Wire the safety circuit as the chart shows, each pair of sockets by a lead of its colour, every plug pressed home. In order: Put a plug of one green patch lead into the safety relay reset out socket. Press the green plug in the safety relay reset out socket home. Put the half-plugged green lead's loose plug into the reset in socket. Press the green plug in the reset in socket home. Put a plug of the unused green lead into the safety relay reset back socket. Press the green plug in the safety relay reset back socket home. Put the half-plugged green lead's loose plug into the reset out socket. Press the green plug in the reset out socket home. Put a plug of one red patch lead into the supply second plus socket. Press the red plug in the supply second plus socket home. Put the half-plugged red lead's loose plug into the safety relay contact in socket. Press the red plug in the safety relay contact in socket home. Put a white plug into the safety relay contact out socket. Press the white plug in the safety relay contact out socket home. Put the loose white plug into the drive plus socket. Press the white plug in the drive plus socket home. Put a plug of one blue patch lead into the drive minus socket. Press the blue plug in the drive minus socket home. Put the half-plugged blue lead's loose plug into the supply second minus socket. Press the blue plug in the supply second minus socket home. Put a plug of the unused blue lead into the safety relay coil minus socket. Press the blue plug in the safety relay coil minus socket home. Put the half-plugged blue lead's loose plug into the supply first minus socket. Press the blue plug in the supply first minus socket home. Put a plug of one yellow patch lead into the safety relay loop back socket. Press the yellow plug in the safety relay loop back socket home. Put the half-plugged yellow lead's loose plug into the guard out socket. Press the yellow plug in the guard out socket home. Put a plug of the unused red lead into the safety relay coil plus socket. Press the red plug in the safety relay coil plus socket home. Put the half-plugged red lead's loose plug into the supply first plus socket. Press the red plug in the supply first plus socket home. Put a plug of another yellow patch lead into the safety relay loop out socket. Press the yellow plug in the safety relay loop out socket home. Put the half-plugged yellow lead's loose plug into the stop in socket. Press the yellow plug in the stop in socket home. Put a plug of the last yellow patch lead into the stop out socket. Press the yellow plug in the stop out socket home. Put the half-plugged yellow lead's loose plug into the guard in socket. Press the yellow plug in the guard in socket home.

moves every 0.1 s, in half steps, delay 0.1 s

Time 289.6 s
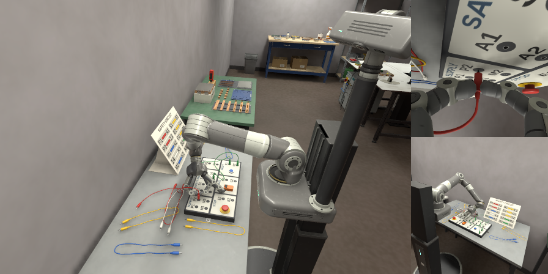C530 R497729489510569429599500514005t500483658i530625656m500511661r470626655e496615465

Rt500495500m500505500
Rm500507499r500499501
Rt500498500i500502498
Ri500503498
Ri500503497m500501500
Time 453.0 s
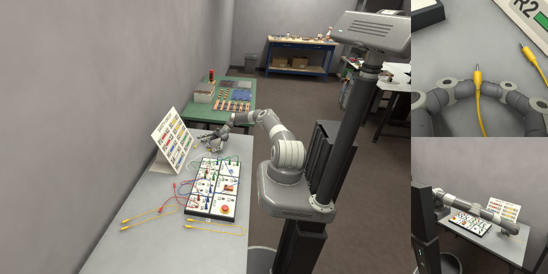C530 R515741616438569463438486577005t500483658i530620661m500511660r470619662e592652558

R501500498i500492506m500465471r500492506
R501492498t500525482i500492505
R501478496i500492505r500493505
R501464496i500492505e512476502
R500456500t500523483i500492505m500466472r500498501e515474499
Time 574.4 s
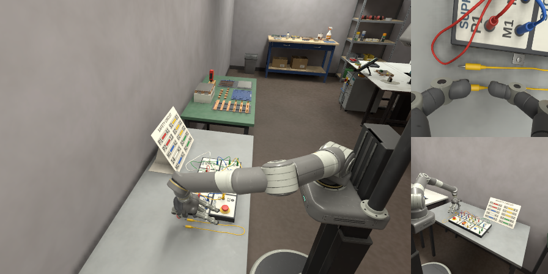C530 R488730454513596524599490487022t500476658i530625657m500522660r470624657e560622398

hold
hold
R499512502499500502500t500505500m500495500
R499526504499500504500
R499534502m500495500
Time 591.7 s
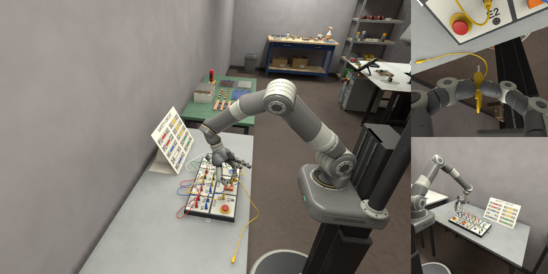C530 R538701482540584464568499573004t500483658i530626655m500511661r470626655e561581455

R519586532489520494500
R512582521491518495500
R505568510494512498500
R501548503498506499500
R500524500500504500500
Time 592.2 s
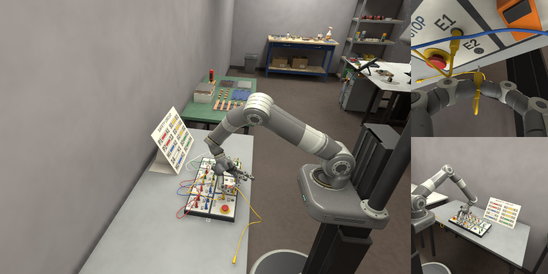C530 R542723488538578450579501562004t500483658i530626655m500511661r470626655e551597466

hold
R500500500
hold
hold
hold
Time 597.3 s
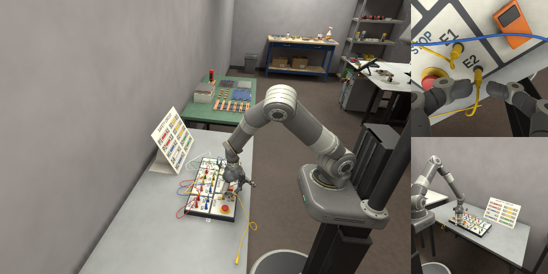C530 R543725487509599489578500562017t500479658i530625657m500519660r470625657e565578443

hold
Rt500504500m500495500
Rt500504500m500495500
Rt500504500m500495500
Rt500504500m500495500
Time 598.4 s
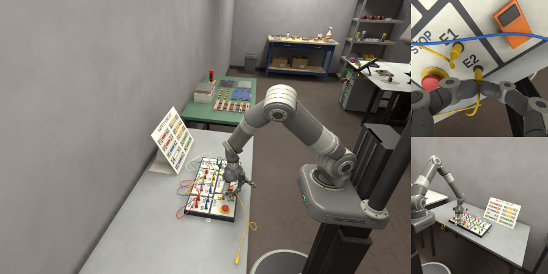C530 R543726487509599489578500562000t500486658i530622659m500510660r470623659e564578443

R500520500t500504498m500494497
R500526500i500498502m500493497r500499501
R502528501t500505498i500497503m500491496r500496503e481522500
R503528499
R503528499
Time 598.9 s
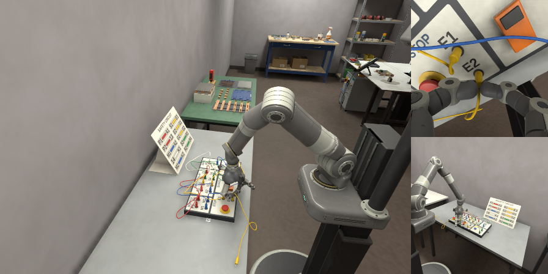C530 R542728487508599489578500562001t500486656i530619662m500511659r470620661e563580443

Rt500506499m500489497r500498502
hold
Rt500507499m500487497r500497502
Ri500499500r500498501
R502516501t500505500i500501499m500491498r500501499
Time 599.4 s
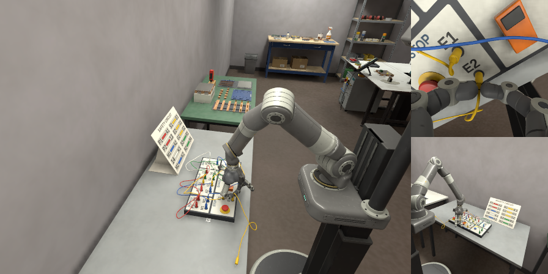C530 R542729487508599490578500562002t500486655i530617664m500511657r470614666e562581442

R502504501500500500500t500498502i500505496m500500501r500507495
R501502498t500492502i500508494m500509502r500510492
R501502498t500490502i500506495m500511502
R501476498t500491502i500503497m500511502
R501444498t500495501m500505501r500504496
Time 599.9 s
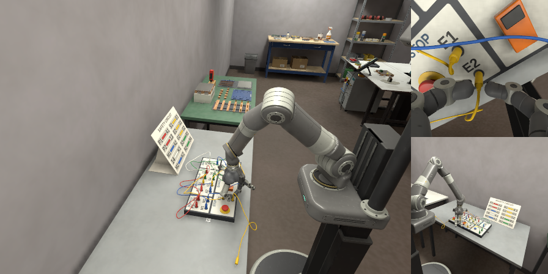C530 R542728487508599490578500562017t500479657i530623658m500519660r470621660e563580442

R499430477499510497500t500498500i500503498
R499434447496524492500i500504496
R494450422495530490500t500500501i500502498r500505496
R495468410495530490500i500501499r500503497
R496482404494530492500
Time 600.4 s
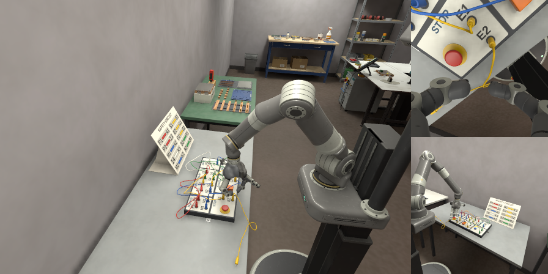C530 R542712474510598486588498547023t500476658i530625657m500522660r470624658e574571433

R497490402494530494500
R498496400492530493500
R498500400492530493500
R497506402492530493500
R496510404491530495500
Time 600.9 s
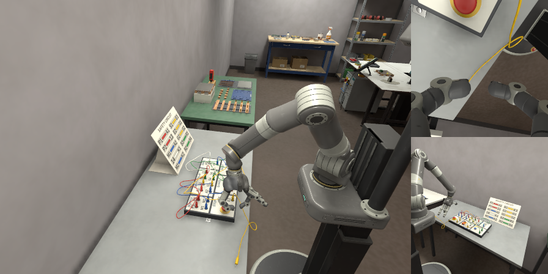C530 R541710446511597477598493519023t500476658i530625657m500522660r470624657e583569420

R496514404491530495500
R498520404489530494500
R498528406489530496500
R498536411490530499500
R498546423490528499500e495534458
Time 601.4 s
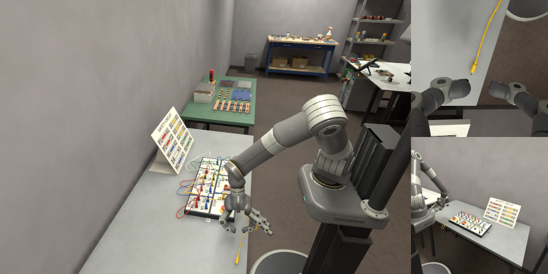C530 R540716419508594466599489490023t500476658i530625657m500522660r470624657e586573409

R498554438492526499500
R496554461494522500500
R499546483494516500500
R501528496496508501500
R500510500
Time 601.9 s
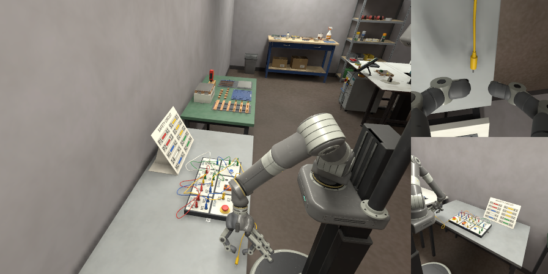C530 R540729407501591460595486471023t500476658i530625657m500522660r470624657e582583400

hold
hold
hold
hold
R499520502486504504500
R501538504472508508500
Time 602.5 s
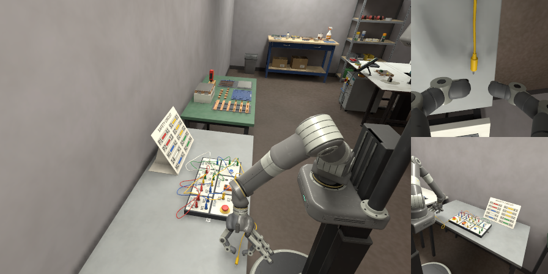C530 R540730406500591458595486471023t500476658i530625657m500522660r470624657e582584400

R499540508467508510500
R500534506468508513500
R503530505468508513500
R501526504469506511500
R499518504481504506500
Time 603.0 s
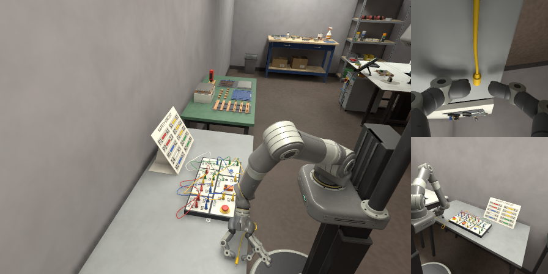C530 R540739407488574434594486467023t500476658i530625657m500522660r470624657e562596413

R499510502493502502500
hold
hold
Rt500504501m500495500
hold
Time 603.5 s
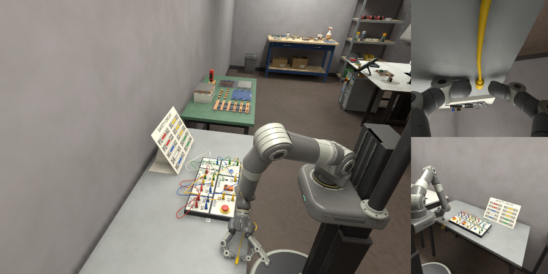C530 R539741407485570430593486467020t500478657i530625657m500521660r470624657e556601418

Rm500495500
Rt500503500m500495500
Rt500503500m500495500
Rt500503500m500495500
Rt500503501m500495500
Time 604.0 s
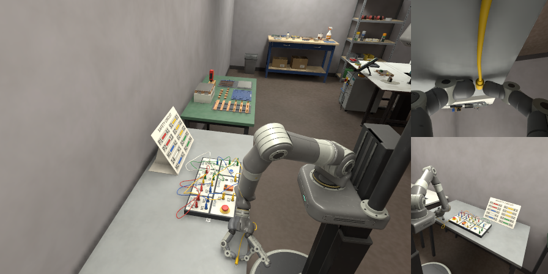C530 R539741407486570430593486467009t500482657i530625657m500514660r470624657e556601418

Rt500503501m500501500
Rt500500501m500501500
Rt500507496i500497503m500486492r500497503
Rt500514490i500493506m500472481r500493506
Rt500521485i500493506m500464472r500493506
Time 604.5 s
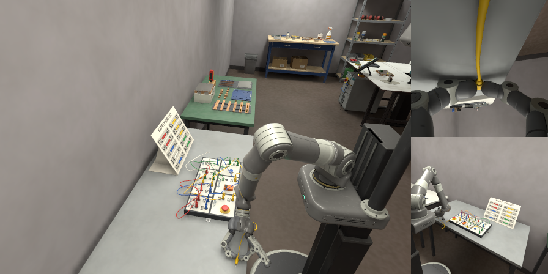C530 R539741407486570430593486467005t500484658i530624658m500512660r470623658e556601418

R503500499i500492506r500492506
R503494499t500522484i500492506m500464471r500492506
R501482498i500492506m500464470r500492506
R500468500t500520485i500492505m500467474r500492505
R502460501t500517488i500492505m500472479r500492505
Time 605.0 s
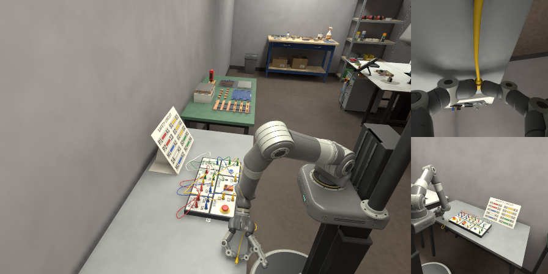C530 R539738407486570430593486467004t500484658i530611668m500512661r470611668e557599418

R502456501t500514491i500492505m500476484r500492505e526460498
R500466500t500511493i500492505m500481488r500492505
Ri500492504r500491504
R500498500i500495502r500495502
Rr500497501
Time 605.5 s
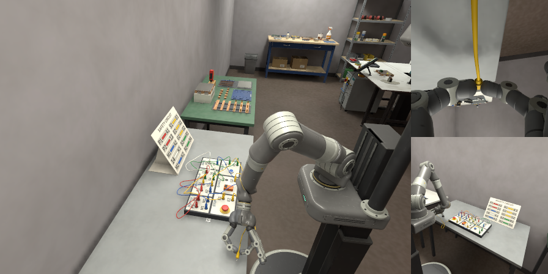C530 R540730407486570430593486467004t500484658i530599675m500512661r470598675e562591418

Ri500497501r500497501
Ri500516491r500515492
Ri500521487r500522487
Ri500521486r500521486
Ri500517487r500517487
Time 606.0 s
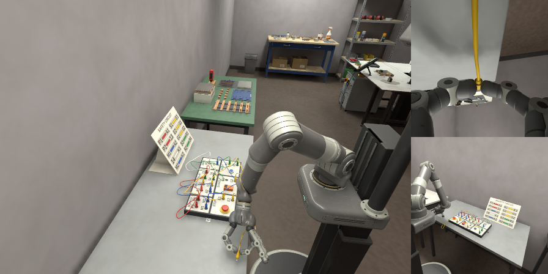C530 R540730407486570430593486467004t500484658i530613666m500512661r470613667e562591418

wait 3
Rr500501499
hold
hold
R499480502506490500500
R498458506513480498500
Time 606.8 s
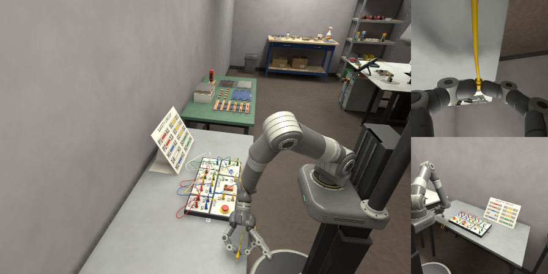C530 R540730407487571430594486468004t500484658i530626656m500512661r470626656e564589418

R497446514516474497500
R497446520518470498500
R494448530522468499500
R496452537522470499500
R497456541521470501500
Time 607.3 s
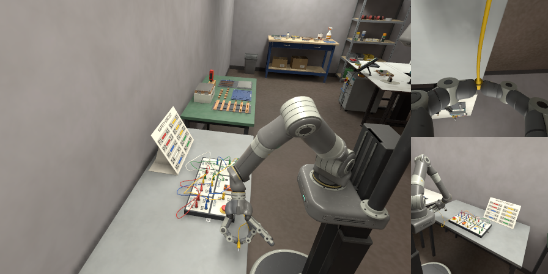C530 R539715413505581442599488492004t500484658i530626656m500512661r470626656e577575418

R495460545520468503500
R498464550520468503500
R497468552520470503500e525484494
R497472552520470504500
R499476552521468507500
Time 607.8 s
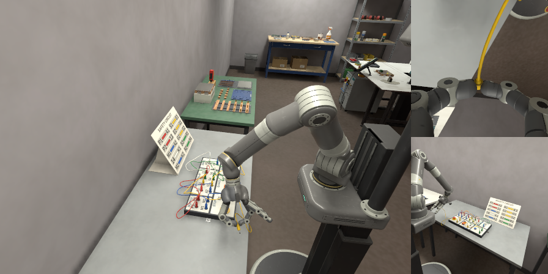C530 R539706426516590460598490516004t500484658i530626656m500512661r470626656e583570418

R498478556521470507500
R500480557518470508500
R500484557518468508500
R500484557520470511500
R500486557519470513500
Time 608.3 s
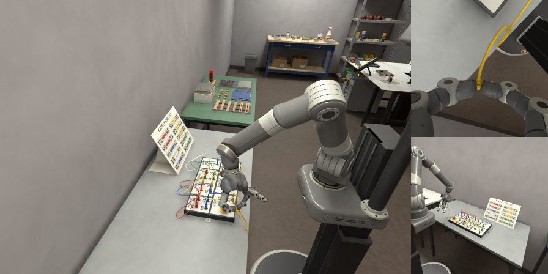C530 R539700443517597484589492545004t500484658i530626656m500512661r470626656e591564419

R501488559517470512500
R500490561517470512500
R501490559516470514500
R503492560516470516500
R501494559513470517500
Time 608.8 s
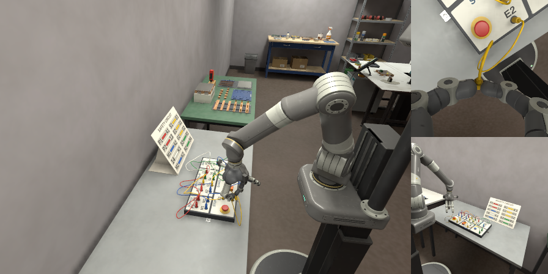C530 R538697459507600501575494566004t500484658i530626656m500512661r470626656e596560423

R500496561513472517500
R502496562513472517500
R502498562511470518500
R502500562511472518500
R504500558509474518500e516482552
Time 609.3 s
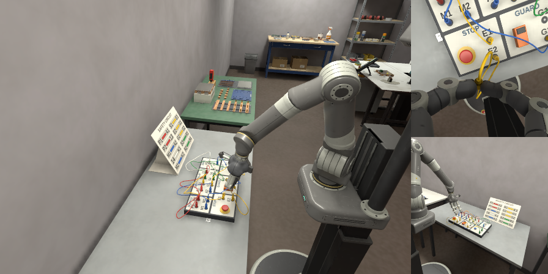C530 R538696476488599511553497585004t500484658i530626656m500512661r470626656e603554433

R502502551507476517500e514486553
R502502543506480515500e510490552
R501502534503486511500e509492543
R500502525501490509500
R501502522502490507500
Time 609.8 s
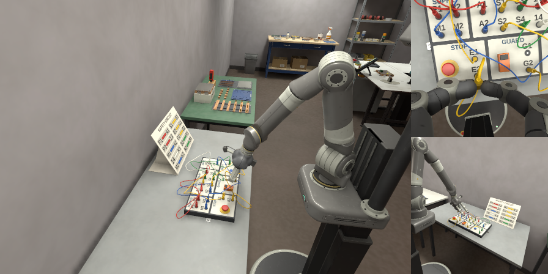C530 R538697490471595512534498594004t500484658i530626656m500512661r470626656e606550450

R501502523502488507500
R501502523501490509500e508498539
R501500523501490509500e508498534
R503502522501488509500e508500534
R502502524501488509500e506500534
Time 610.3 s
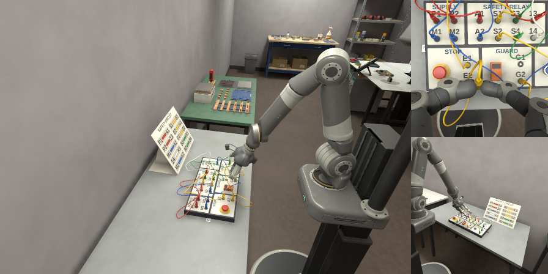C530 R538697496463592511525499597004t500484658i530626656m500512661r470626656e608550458

R500502525502490507500e501502530
R501502523500490506500
R499504527499486510500
R499506540501482515500
R500508551501478517500
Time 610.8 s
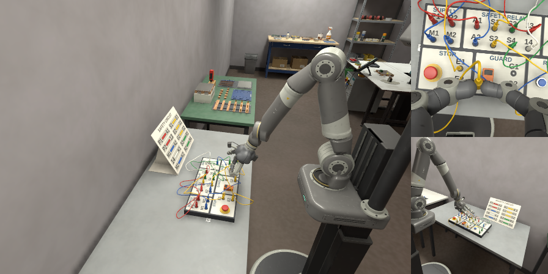C530 R538698502455589506514500599004t500484658i530626656m500512661r470626656e607551466

R501512555500474519500
R502518562499472521500
R502524564497472520500
R502528562495470521500
R502536556493470521500
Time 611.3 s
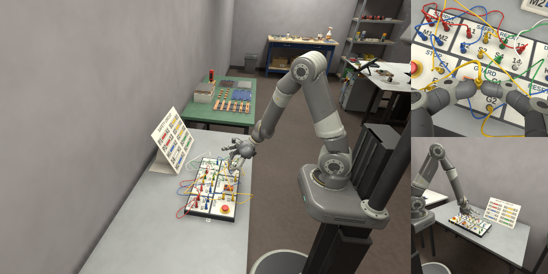C530 R538702518440580493489501599004t500484658i530626656m500512661r470626656e596559482

R503546547493472521500
R502560530494478517500
R502570513496486511500
R499564502498494506500
R500552500
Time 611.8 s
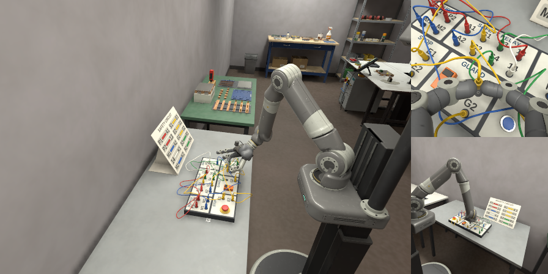C530 R538716528432568473466503594004t500484658i530626656m500512661r470626656e587578508

R502530501
R501510498
hold
hold
R501506498502500501500
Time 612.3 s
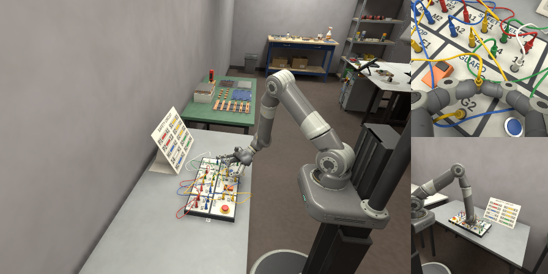C530 R538724528431568473466502594004t500484658i530626656m500512661r470626655e585584513

R501512498504500499500
R501512498
R501510498
R500512500
R499512502
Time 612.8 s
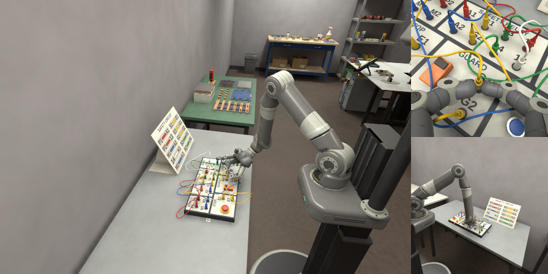C530 R538726528432568475466501594004t500484658i530626656m500512661r470626655e584585513

R500510500
R501510498
hold
hold
hold
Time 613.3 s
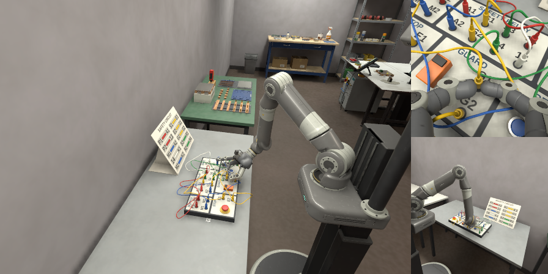C530 R539728528431568475466500594004t500484658i530626656m500512661r470627655e583587514

hold
R500506500
R500508500
hold
R500506500
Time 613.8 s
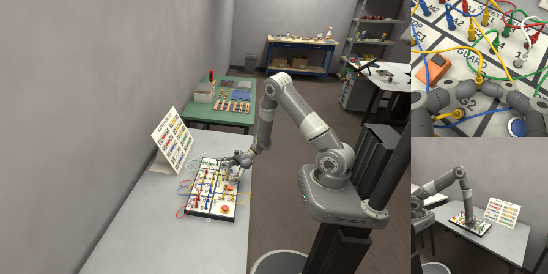C530 R538729528431568475466500594004t500484658i530626656m500512661r470627655e583588515

hold
hold
Rt500494500i500499501m500508499r500498502
Rt500493500m500510499r500497503
Rt500493500m500511499
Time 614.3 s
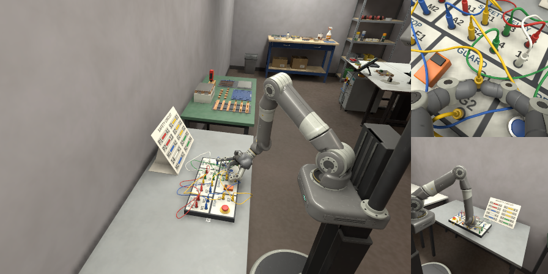C530 R538729528431568475466500594005t500484658i530626656m500512660r470627655e583588515

Rt500496500m500505500
Rt500499500m500500501r500497503
Rt500501500m500498500
R499500497500500494500r500497502
R497496497505500479500m500499500r500497502
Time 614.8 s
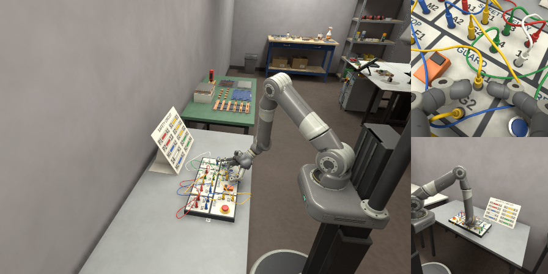C530 R539729528433570476466500594018t500478658i530625657m500519660r470625657e582587514

R497492497510500470500r500498501
R494492498511500466500
R496492501512500464500r500502499
R496492501512500464500
R496492499511500466500
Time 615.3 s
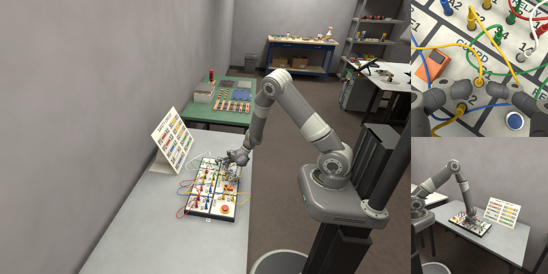C530 R538728528455588483466501594017t500478658i530625657m500519660r470625657e576580498

R494494498511500466500
R494494500514500465500
R494494500514500465500
R494494500514500465500
R496496501514500465500
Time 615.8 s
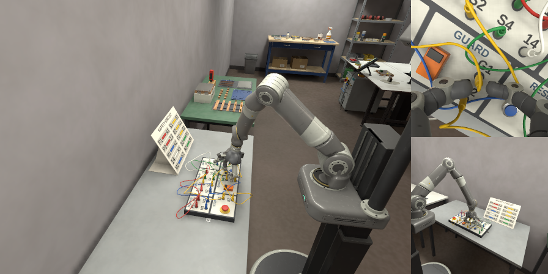C530 R538727528485599494467501594017t500478658i530625657m500519660r470624657e567579477

R494496498512500464500
R496496499512502464500
R496498499511500474500
R497498501506500487500
hold
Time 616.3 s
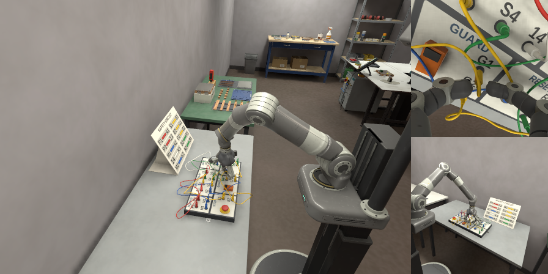C530 R537726528513599504468500595017t500478658i530625657m500519660r470624657e555590457

R502500501
hold
hold
Rt500505500m500495500
hold
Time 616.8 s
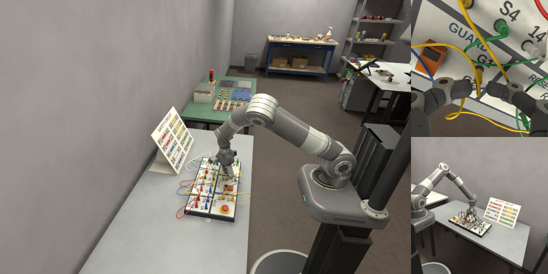C530 R537725528514599504468500595017t500479658i530625657m500519660r470624657e554591456

Rt500505500m500495500
Rt500504500m500495500
Rt500504500m500495500
Rt500504500m500495500
Rt500504500m500495500
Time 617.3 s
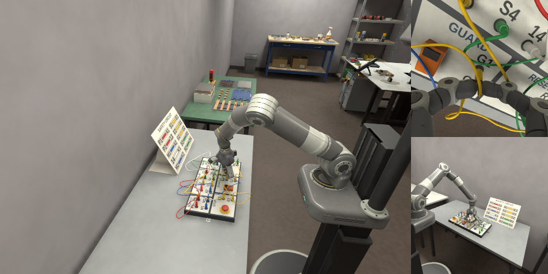C530 R537725528514599504468500595002t500485658i530625657m500511661r470624657e554591456

Rt500504497i500499501m500492496
Rt500513491i500496504m500478485r500497503
R500502500t500521485i500492507m500467474r500493506
R500504500t500523483i500492507m500465470r500491508
R500512500i500492507r500492506
R500520500499498502500i500491507r500491506
